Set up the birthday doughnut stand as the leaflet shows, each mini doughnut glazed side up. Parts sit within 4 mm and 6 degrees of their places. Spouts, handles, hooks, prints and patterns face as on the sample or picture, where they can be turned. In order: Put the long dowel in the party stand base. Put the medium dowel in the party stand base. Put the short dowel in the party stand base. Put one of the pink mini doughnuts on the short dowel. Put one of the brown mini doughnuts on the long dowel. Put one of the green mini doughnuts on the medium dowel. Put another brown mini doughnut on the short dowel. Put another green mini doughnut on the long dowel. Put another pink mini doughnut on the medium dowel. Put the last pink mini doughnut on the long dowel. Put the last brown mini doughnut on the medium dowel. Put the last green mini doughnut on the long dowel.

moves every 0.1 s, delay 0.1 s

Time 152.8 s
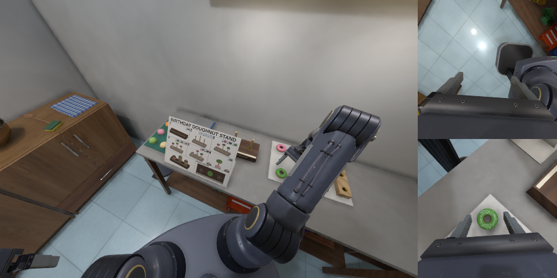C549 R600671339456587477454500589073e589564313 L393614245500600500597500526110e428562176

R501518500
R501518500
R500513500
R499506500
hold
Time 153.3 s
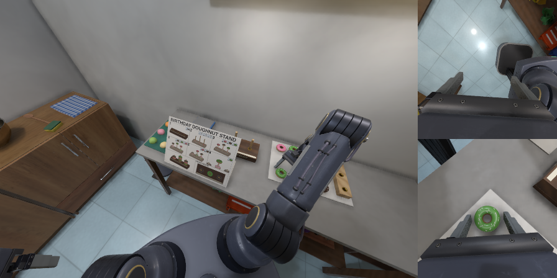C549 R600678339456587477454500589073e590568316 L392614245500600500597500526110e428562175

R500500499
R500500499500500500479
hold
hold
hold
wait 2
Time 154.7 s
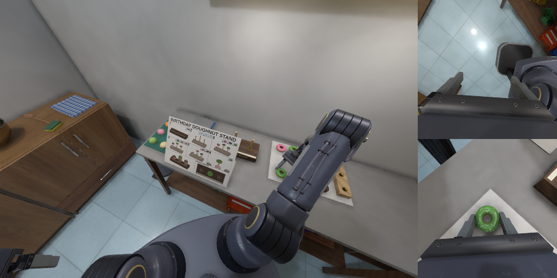C549 R600677339456587477454500589053e590567315 L392614245500600500597500526110e428562175

R499479501
hold
hold
hold
R499493501
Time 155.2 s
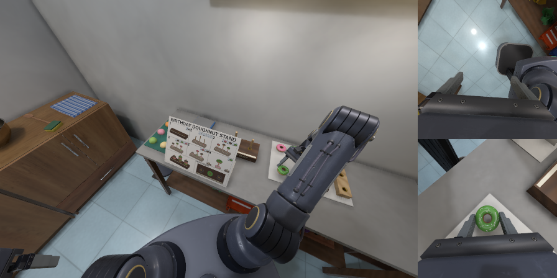C549 R600671340455587477455500589053e589564313 L392614245500600500597500526110e428562175

R497484502500501500500
R495472504500502500500
R492461507500504500500
R484453516500508500500
R475452525500511500500
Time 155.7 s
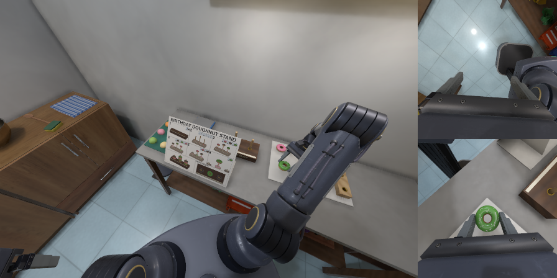C549 R597657343455587480459500591053e584555307 L392614245500600500597500526110e428562175

R465461535500515500500
R458475542500519501500
R455489546500521501500
R455496547500522500500
R461502541500519500500
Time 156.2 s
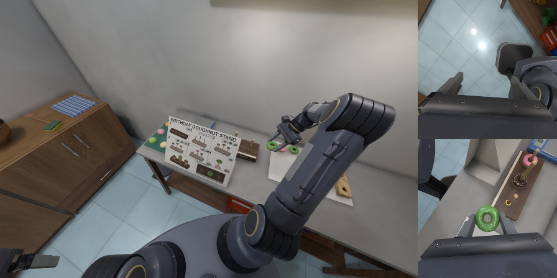C549 R576642364450587495491500600053e575550307 L393614245500600500597500526110e428562175

R467506534500516501500
R479508522501510500500
R488507513501506500500
R495503505
R499501501
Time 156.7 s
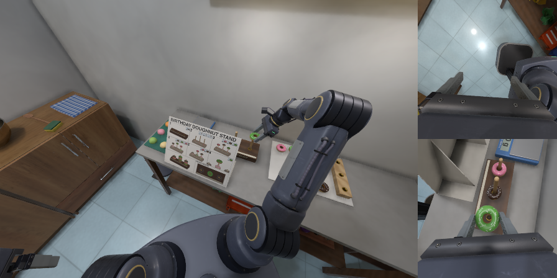C549 R563645378450587506513500599053e572552312 L393614245500600500597500526110e428562175

hold
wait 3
R501500499
hold
hold
hold
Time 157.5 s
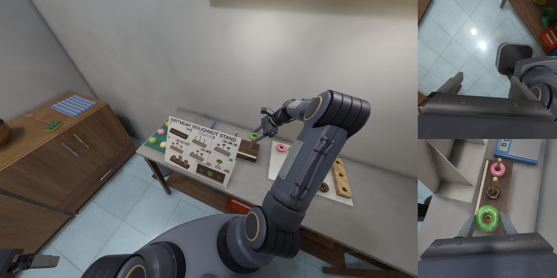C549 R563645378450587507513500599053e572552312 L393614245500600500597500526110e428562175

R500505499
R500511499
R500521499
R500529499
R500534499
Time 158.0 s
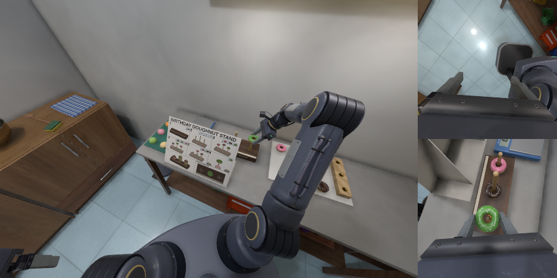C549 R563654378450586506513500599053e573556316 L393614245500600500597500526110e428562175

R500534499
R500527499
R500521499
R500515500
R500509500500500500520
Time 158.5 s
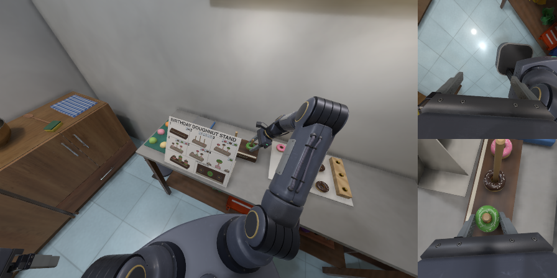C549 R563669378450586506513500599053e575563322 L393614245500600500597500526110e428562175

R500504499
hold
hold
hold
hold
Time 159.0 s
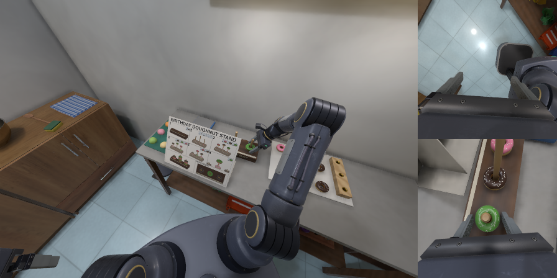C549 R563670378450586506513500599073e575563322 L393614245500600500597500526110e428562175

hold
hold
R503494499
R508487498
R516477495
R526471490500498500500
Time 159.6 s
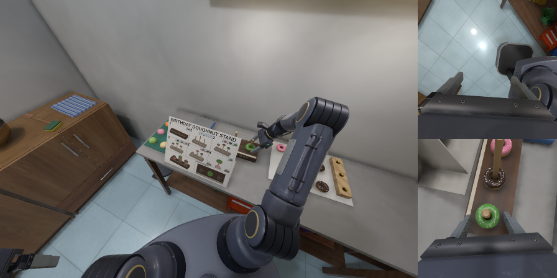C549 R567665377450587506513500599073e576561319 L393614245500600500597500526110e428562175

R539474479500494500500
R549481468500491500500
R552488464500490500500
R552493462500489500500
R553496461500488500500
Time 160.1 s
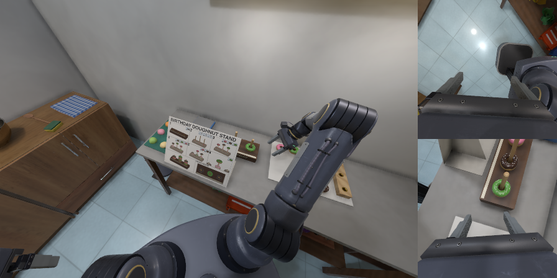C549 R593655361450587499497500600073e584558311 L393614245500600500597500526110e428562175

R552498461500488500500
R552499460500488500500
R553500459499487500500
R552503460499487499500
R551505460500488499500
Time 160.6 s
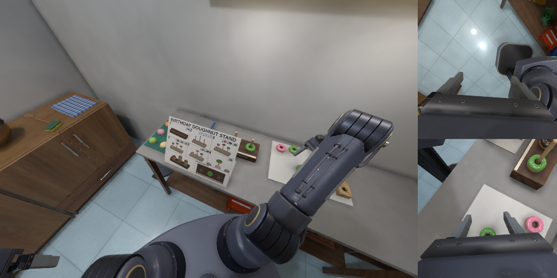C549 R622655339452587487473500596073e594565308 L392614245500600500597500526110e428562175

R552509460500488500500
R549514463500489500500
R541521469500490500500
R528525478500493499500
R514522488500496499500
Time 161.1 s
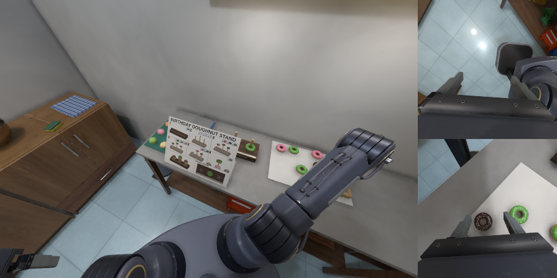C549 R645664321455586478456499590073e607580306 L392614245500600500597500526110e428562176

R505516496
R500508500
hold
R499499500
hold
hold
